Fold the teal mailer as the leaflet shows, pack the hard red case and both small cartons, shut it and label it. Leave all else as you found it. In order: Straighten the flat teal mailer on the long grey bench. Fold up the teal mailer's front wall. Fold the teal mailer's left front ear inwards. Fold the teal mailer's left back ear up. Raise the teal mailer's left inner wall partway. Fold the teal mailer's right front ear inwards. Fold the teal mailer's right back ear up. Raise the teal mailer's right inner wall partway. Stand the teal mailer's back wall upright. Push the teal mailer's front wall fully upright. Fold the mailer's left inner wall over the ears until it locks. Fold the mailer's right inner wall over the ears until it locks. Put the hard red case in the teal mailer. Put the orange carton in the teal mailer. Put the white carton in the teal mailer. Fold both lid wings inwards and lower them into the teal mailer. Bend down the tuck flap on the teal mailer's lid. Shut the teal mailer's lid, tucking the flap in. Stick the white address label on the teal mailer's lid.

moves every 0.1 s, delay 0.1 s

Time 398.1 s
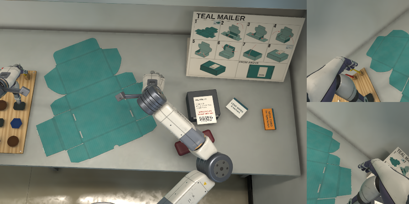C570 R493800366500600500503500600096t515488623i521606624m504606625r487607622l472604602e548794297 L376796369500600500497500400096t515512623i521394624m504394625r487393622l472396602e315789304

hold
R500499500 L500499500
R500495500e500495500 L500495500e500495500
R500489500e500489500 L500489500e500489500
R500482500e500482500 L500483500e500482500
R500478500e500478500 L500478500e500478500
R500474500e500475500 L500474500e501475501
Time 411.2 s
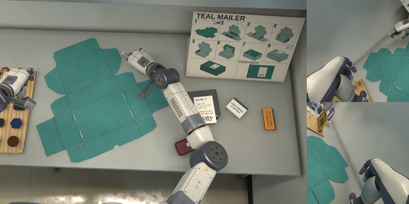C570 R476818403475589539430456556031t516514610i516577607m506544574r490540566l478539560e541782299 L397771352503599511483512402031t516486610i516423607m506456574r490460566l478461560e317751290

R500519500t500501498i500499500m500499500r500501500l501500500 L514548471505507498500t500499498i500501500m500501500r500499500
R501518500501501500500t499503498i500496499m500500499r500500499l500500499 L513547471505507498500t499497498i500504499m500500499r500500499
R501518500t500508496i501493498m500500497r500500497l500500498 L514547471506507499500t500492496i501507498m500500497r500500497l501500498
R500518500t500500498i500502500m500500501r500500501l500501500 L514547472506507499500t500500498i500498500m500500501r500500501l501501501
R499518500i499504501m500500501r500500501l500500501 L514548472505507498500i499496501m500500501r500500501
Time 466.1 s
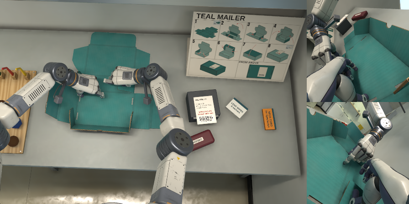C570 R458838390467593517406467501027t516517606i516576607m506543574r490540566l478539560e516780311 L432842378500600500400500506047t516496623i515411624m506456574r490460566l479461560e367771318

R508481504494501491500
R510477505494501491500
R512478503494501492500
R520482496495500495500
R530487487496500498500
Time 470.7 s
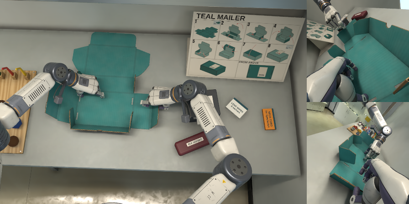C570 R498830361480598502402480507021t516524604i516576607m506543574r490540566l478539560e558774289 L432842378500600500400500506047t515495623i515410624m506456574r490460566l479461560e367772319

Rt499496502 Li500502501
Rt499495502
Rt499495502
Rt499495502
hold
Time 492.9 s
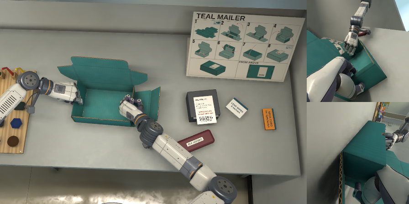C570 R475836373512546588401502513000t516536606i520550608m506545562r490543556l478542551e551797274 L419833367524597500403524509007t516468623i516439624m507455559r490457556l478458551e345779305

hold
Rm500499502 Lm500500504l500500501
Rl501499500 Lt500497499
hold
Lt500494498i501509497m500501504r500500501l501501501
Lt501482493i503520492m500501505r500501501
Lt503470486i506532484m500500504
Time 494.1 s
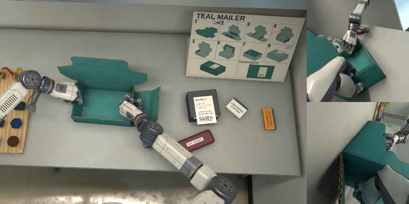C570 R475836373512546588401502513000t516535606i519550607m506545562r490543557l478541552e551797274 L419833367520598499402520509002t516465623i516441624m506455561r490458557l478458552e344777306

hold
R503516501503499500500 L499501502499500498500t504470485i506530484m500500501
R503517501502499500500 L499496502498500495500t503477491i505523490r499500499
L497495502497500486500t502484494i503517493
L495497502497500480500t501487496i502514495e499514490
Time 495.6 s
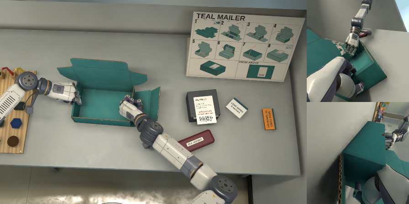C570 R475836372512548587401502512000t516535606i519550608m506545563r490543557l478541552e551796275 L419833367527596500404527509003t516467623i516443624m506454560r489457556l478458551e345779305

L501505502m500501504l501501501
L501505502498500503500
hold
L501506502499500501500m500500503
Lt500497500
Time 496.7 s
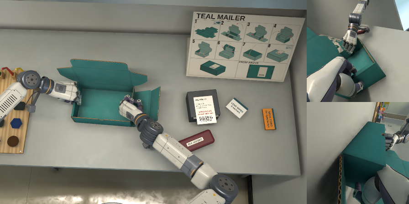C570 R475837372511548587401502512000t516535606i519550607m506545562r490543557l478541552e552796275 L418833367520598499402520508000t516463623i518445624m507455562r490458558l478459553e344777306

Lr500499498
Ll501499499
Li507531481m500500501
hold
L502507501t504469484i506528484
L502511501t503474488i505524488
L502515501t502477490i504520490
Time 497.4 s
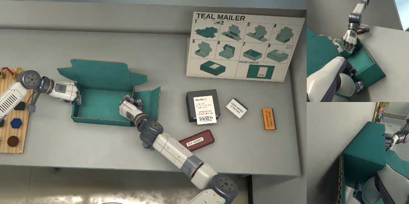C570 R475837372511548587401502512000t516535606i519550607m506545562r490543557l478541552e552796275 L418833367520598499402520508000t516463623i516445624m507455562r490457556l478458551e344777306

L502519501499500503500t502480492i504518492e505501503
L502523502499500506500t501481493i503516493
L503526502499500509500t501483494i503515494
L503528501499500509500t501484494i503514494
L502530501499500508500i502513495
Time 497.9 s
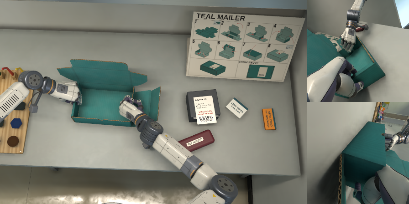C570 R475837372512548587401502512000t516535606i519550608m506544563r490543557l478541552e552796275 L419834367514599500401514508000t516464623i517446624m507454560r490457556l478458551e345775307

L501532501498501506500t501484495i501512495
Lt501484495
L500528501i502510496
L499520501497500503500
L499511501497500504500
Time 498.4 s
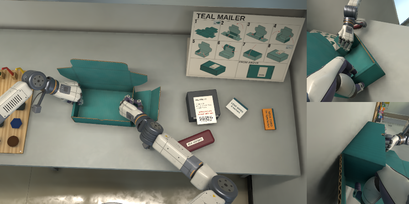C570 R475837372512548587401502512000t516535607i519550607m506544563r490543557l478541552e552796275 L419835367508600502401508509000t516466624i517447623m507455558r490457556l478458551e346774309

L500509501
hold
hold
R501502503500500500500
L500510501
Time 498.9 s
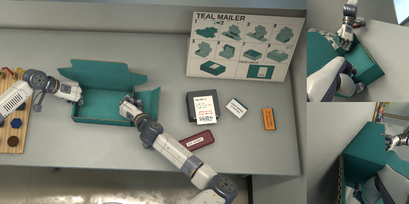C570 R475837372512548587401502512000t516535606i519550607m506545562r490543557l478541552e552796274 L419834367506600500401506509000t516466624i517446624m507455560r490457556l478458551e346773309

hold
hold
hold
hold
R500502502500500500500
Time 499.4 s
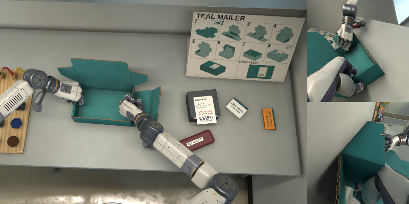C570 R475836373512549587401502512000t516535607i519550607m506544563r490543557l478541552e552795275 L419834367506600500401506509000t516466624i517446623m507455560r490457556l478458551e346773309

hold
hold
R500502502500500500500
R500501502
hold
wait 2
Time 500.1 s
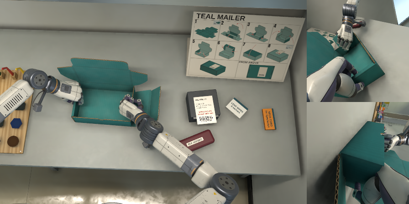C570 R475836373512549586401502512000t517535607i519550607m506544563r490543557l478541552e552795275 L419834367506600500401506509000t516466624i517446623m507455560r490457556l478458551e346773309

Rt501505498i501496498m500500501
Rt500502499i500498499
Rt500499500i500501500m500500501
Rt500497500i500502500m500500499
Rt500495501i499504500m500500499
Rt500490499i498514500m500500502r500500502l500499502
Rt500494499m500497505r500500504
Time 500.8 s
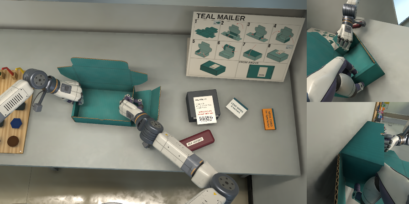C570 R475836373512549586401502512002t516531607i519553607m506545563r490543557l478541552e552795275 L419834367506600500401506509000t516466624i517446623m507455560r490457556l478458551e346773309

Rt501499499m500499507r500498505l500499505
Rt501503500m500500506r500499504
Rm500501506l500500502
Rr500500502l500500502
Rm500500503r500500502
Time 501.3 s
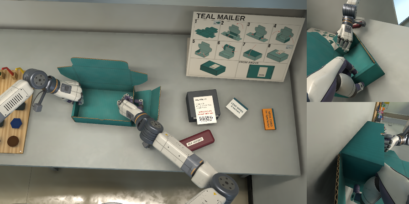C570 R475836373512549586401502512010t517529606i518565608m506543572r490542563l478540556e552795275 L419834367506600500401506509000t516466624i517446623m507455560r490457556l478458551e346773309

hold
Rr500500502l501500502
Rr500499501
Rr500499501
R500501500r500499501l500499501
R500500499
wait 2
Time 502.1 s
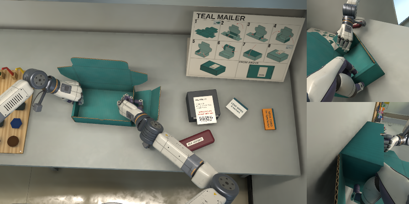C570 R475836372512549586401502512010t517529606i518565608m506543574r490540566l478539560e552795275 L419834367506600500401506509000t516466624i517446623m507455560r490457556l478458551e346773309

hold
R501499500
R502493498
R502478496
R502463495498499501500
R505456493491497504500
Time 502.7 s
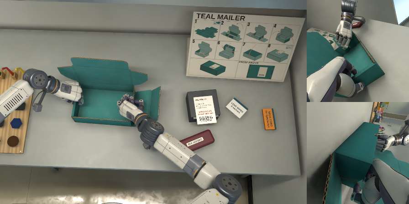C570 R476830371512549586401502512010t517529606i518565608m506543574r490540566l478539560e554793274 L419834367506600500401506509000t516466624i517446623m507455560r490457556l478458551e346773309

R509458491483495508500
R511468492480494510500
R511479493481494510500
R511486494482494509500
R511488496483495508500
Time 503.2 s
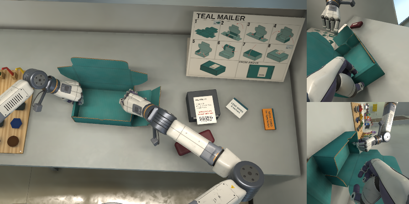C570 R479814365497570571400491505010t517529606i518565608m506543574r490540566l478539560e566769281 L419834367506600500401506509000t516466624i517446623m507455560r490457556l478458551e346773309

R511489497483495508500
R509490497483495508500e503494498
R511489496481494510500
R515488494477493512500
R524490495476493513500
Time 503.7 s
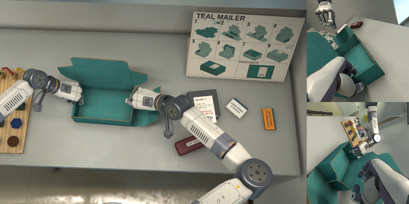C570 R484809361480586547403478500010t517529606i518565608m506543574r490540566l478539560e570759281 L419834367506600500401506509000t516466624i517446623m507455560r490457556l478458551e346773309

R532495497475493514500
R541505500477495514500
R548513502480497513500
R545516503485499510500
R535514503488499507500e495504505
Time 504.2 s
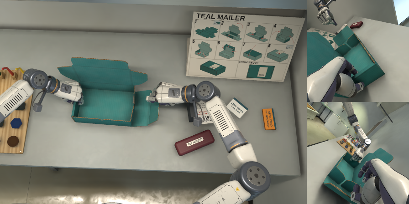C570 R504810359456589510411455505010t517529606i518565608m506543574r490540566l478539560e568765280 L419834367506600500401506509000t516466624i517446623m507455560r490457556l478458551e346773309

R520509503
R508505503496500501500
R501502501499500500500
hold
hold
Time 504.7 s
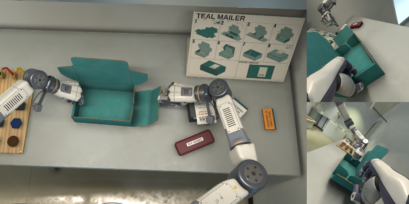C570 R509812359452588504412452507010t517529606i518565608m506543574r490540566l478539560e567765282 L419834367506600500401506509000t516466624i517446623m507455560r490457556l478458551e346773309

Ri500500501
Rt501496506i499506508
Rt500484515i497519516
Rt499469517i498533515
Rt500465511i499533507
Rt499475503
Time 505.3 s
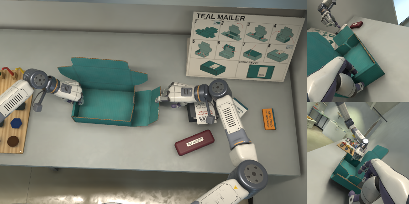C570 R509812359453588504412453507044t517508623i515591625m506543574r490540566l478539560e567765282 L419834367506600500401506509000t516466624i517446623m507455560r490457556l478458551e346773309

Rt498488499
Rt497495499i500503500
Rt498497499
hold
hold
hold
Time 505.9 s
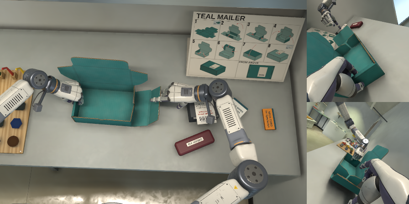C570 R509812359453588504412453507072t515488623i515606623m506543574r490540566l478539560e567765282 L419834367506600500401506509000t516466624i517446623m507455560r490457556l478458551e346773309

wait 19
R501504502t500515502i500484502
R503506502t500518502i500482502
R504509502500500501500t500516501i500484501
R504510502500500502500t500512500i500489500
R504511502t500512500i500488500
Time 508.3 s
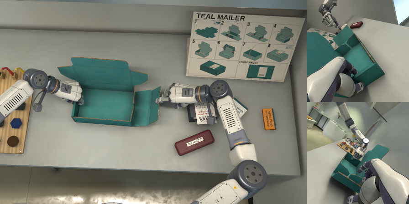C570 R510814359452587504413452507044t515506624i515587625m506543574r490540566l478539560e567767282 L419834367506600500401506509000t516466624i517446623m507455560r490457556l478458551e346773309

R505511502500500502500t500507500i500495500
R505511502t501519498i501483498m500500498r500500498l501501498
R505512502500500502500t500503500i500497500m500500501r499500500l501500500
R504511502t500499500m500500501r500500501
R504512501t500495501r500500501l500500501
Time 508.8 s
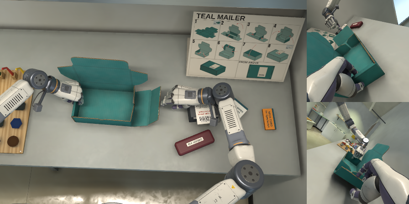C570 R513819359449586504414449507022t515521624i515573625m506543573r490540565l479539559e566769282 L419834367506600500401506509000t516466624i517446623m507455560r490457556l478458551e346773309

R505511501500500501500t500498500
R505511501500500502500e495511499
R505511502
R504511501499500502500
R504509502
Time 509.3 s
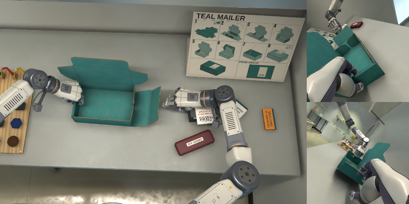C570 R515824359447585504415447507028t515517624i515576625m506543574r490540566l479539560e564773282 L419834367506600500401506509000t516466624i517446623m507455560r490457556l478458551e346773309

R500507502500500501500
R487505503500500503500e495510500
R473503504500500506500e491516500
R464502504500500508500e488519501
R463501505501500508500e486520501
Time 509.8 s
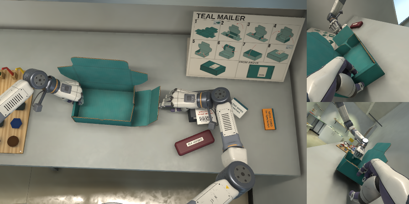C570 R509826359442581504419442507028t515517624i515576625m506543574r490540566l479539560e561777283 L419834367506600500401506509000t516466624i517446623m507455560r490457556l478458551e346773309

R464501505501500509500
R464501505501500510500
R465499505500500509500i500501500e482520501
R464499504500500505500e484517501
R465498504e488511502
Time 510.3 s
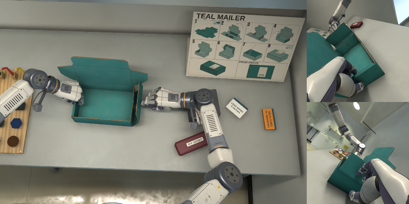C570 R489825361430572505429430506028t515517624i515577625m506543574r490540566l479539560e552789284 L419834367506600500401506509000t516466624i517446623m507455560r490457556l478458551e346773309

R467498504e492505504
R472499504e492504504 Lt501485495
R476500504e493503504
R482501503e494502503
R486502503500500499500t500501500i500499500e496501502
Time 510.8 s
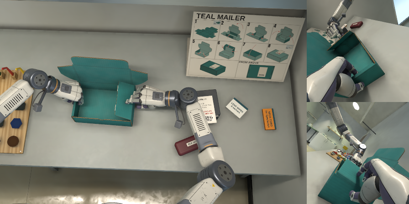C570 R476824362430571505429430506028t515517624i515576625m506543574r490540566l479539560e548790286 L419834367506600500401506509000t516466624i517446623m507455560r490457556l478458551e346773309

R491504503499501492500t501507499i501493499m500500499r500500499l500500499e503494503
R493506502499500484500t501516497i501484497m500500497r500500497l500500497e508486506
R495506502498500479500t501514498i501487498l501500497e510480509
R494507502498500479500t500507500i500495500m500500497r500500497e507479511
R494507502498500478500t500504500m500500497r500501498l500501498
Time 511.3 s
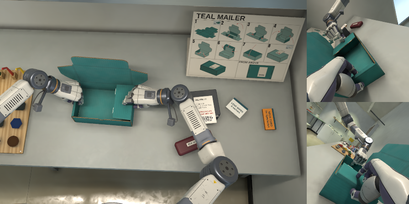C570 R474826362447584504416446507018t515522623i516568624m506543572r490540563l479539557e550786288 L419834367506600500401506509000t516466624i517447623m507455560r490457556l478458551e346773309

R494508502498500478500m500500498
R494509502498500478500t500506499i500497499
R495510502498500479500i500495499
R498509502498500485500l501500501
R500509502499500492500m500500501
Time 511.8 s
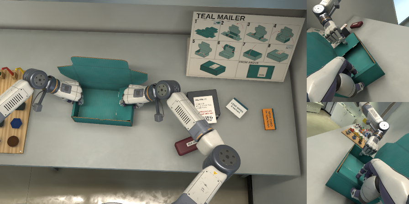C570 R473829362480598502402479508015t515524624i515565624m507543569r490541562l478540556e551776295 L419834367506600500401506509000t516466624i517447623m507454560r490457556l478458551e346773309

R503509501t501506499r500500501
R504509501
R505509501499500501500
R505509501499500502500t500503500i500498500
R504511501
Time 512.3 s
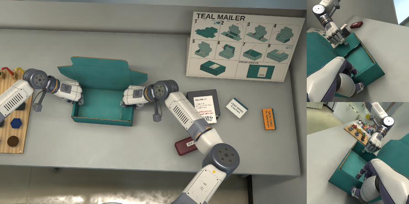C570 R474831362483598502402482508011t515528623i515565624m507543570r490541563l479540557e550775296 L419834367506600500401506509000t516466624i517446623m507454560r490457556l478458551e346773309

R503511501t500503500i501496500
R503511501i501495499
Ri501494499
Rt500504500
hold
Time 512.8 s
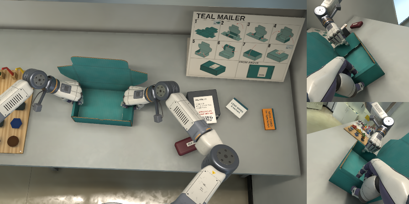C570 R474832362481598502402481508010t515529623i516564624m507544568r490541563l479540557e550776296 L419834367506600500401506509000t516466624i517446623m507454560r490457556l478458551e346773309

hold
Rt500506499i500494499
Rt500507498i501492498r500500499
R505507501499500501500t500509498i501491498m500500501l500500499
R506501501499500503500t500510498i501490498r500500498
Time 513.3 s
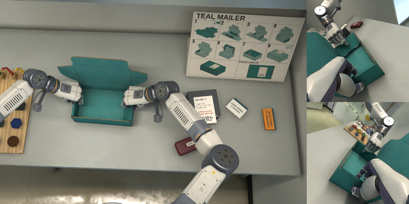C570 R474832362481598502402481508009t515530624i516563624m507544568r490541562l479540556e550776296 L419834367506600500401506509000t516466624i517446623m507454560r490457556l478458551e346773309

R507499501500500509500t501511497m500499499r500500498l500500498
R508499501500500519500t501511497i502487496m500500498r500500497l500500498
R507502501501500520500m500500497l500501498
R505509501501501513500t501506499i502488497m500500497r500501497l500501498e499513491
R503513501500501503500t500504499i501490497m500500497l500501498
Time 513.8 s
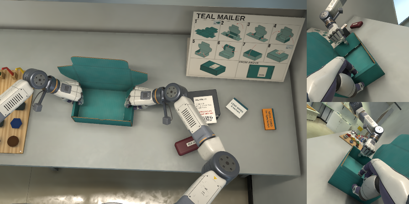C570 R476831362462592503408461507005t515534623i515563625m507544567r490541559l478541554e551782291 L419834367506600500401506509000t516466624i517447623m507454560r490457556l478458551e346773309

R502517501499500498500t500503500i501491498m500500497r500501498l500501498
R500520502499500494500t500502500m500501498r499501498
R500523502498500490500t500504499i501491498
R500525501498500487500t500504499i501492498
R500527501497500487500
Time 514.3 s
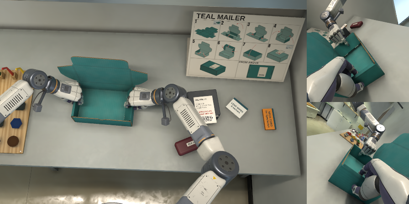C570 R475833362467594504406467508007t515533624i515564625m507546560r490542556l478542552e550781292 L419834367506600500401506509000t515466624i517446624m507454561r490457556l478458551e346773309

R501522501497500489500t500504499i501493498
R501512500496500491500
R502507500496500494500
R501506501m500499505
Rr500500501
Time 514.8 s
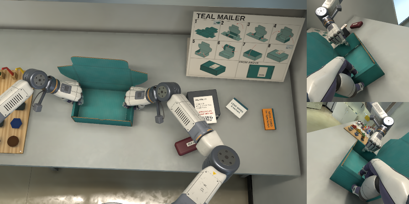C570 R475833362481598503402481508006t515533624i515562625m507545561r490542556l478542552e550776295 L419834367506600500401506509000t515466624i517446623m507454560r490457556l478458551e346773309

hold
R502507501
Rt501507498i501491498m499500504l501499501
Rt502519493i503480492r500500501
Rt504530486i506469485
Rt504530486i506469484m500500503
Rt504531485i506469484r500500499l500500499
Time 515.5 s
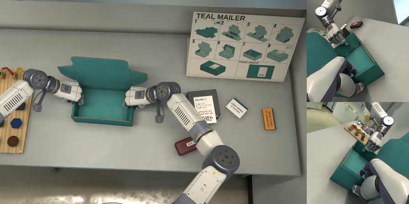C570 R475833362481598503402481508003t515535623i516560624m506545562r490542558l479541552e550776295 L419834367506600500401506509000t515466624i517446623m507454560r490457556l478458551e346773309

Rt504532485i506469484m500500502
Rt504532484i506468483r500501498
Rt505533483i507467482l500501499
hold
hold
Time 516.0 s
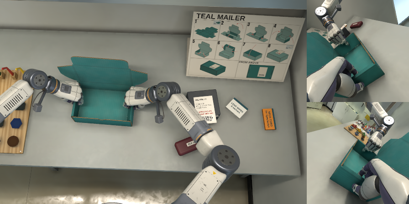C570 R475833362482598503402481508002t515535623i516559624m506545562r490543556l478541551e550776295 L419834367506600500401506509000t515466624i517446623m507454560r490457556l478458551e346773309

R502501501499500502500t503527488i505473487m500500501
R502496501499500505500t503520493i504480492
R504495500499500514500t502515495i503484494
R506497500500499521500t501512496i501487495
R505505500501500517500t500510497i499489496e500517488
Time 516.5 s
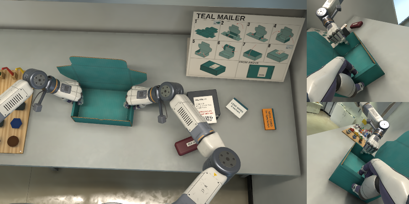C570 R475831362471596502405471508003t516535623i518560625m506546562r490543556l478542551e551778293 L419834367506600500401506509000t516466624i517447623m507454560r490457556l478458551e346773309

R503511502t501507498i500490497e498510495
R501514502500500501500t501506498i501491497
R500516502499500497500t501506498i501492497
R500520502498500492500t501505499i501493498
R499523502497500488500t500505499
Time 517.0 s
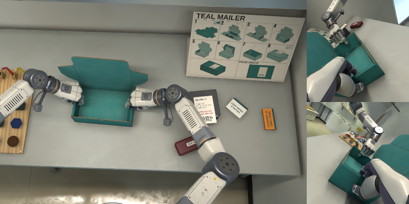C570 R476833362462593504408462507004t516534623i516560625m506547561r490543556l478542551e551782291 L419834367506600500401506509001t516466624i517446623m507454561r490457556l478458551e346773309

R499526502497500487500
R499526502497500488500t500504499i501495499
R500517501496500490500m500499503
R500506501496500493500m500499504
R500505501496500496500t500506499i500498500l501500501
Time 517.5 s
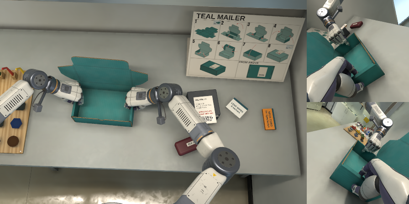C570 R476834362479598504402479508002t516534624i517557624m506546560r490543556l478542551e551778294 L419834367506600500401506509001t515466624i517447623m507454561r490457556l478458551e346773309

R500505501i500497499r500500501
Ri500496499
Ri501495499l500499500
Rt500505499
Rt501515495i502486495m500499504r500499501l500499501
Rt503527488i505475487
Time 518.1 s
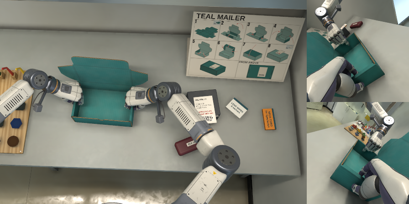C570 R476833362481598502402481508000t516535624i517556625m507545562r490543557l478541552e551776295 L419834367506600500401506509001t515466624i517447623m507454561r490457556l478458551e346773309

Rt505536481i507467480m500500503
Rt505536481i507468480m500501502r500501499l500501499
Rt505536481i507468480m500501501r500501498
hold
Ri507467480
hold
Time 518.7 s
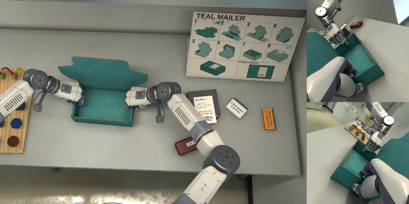C570 R476833362481598502402481508000t516537623i517554624m507545561r490543556l478542551e551776295 L419834367506600500401506509001t515466624i517447623m507454561r490457556l478458551e346773309

hold
R499510501t504531485i506473484
R499514501499500499500t503527488i505476487
R499518501499500497500t502524490i504479490
R499522501498500494500t502522492i504482492e494500505
R498525501497500492500t501520492i503483492e492499507
R498528501497500491500t501519493i503484493e491500508
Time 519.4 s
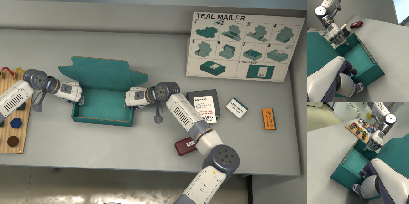C570 R476834362485599503401485508000t516536624i516554624m507546560r490543556l478542551e550776296 L419834367506600501401506509001t515466624i517446623m507454561r490457556l478458551e346773309

R499529501497500493500t501518494i503485494
R500531501497500495500t501518494i502486495
Ri502487495
R502528500i502488495
R502519500497499497500t501519494i502489495
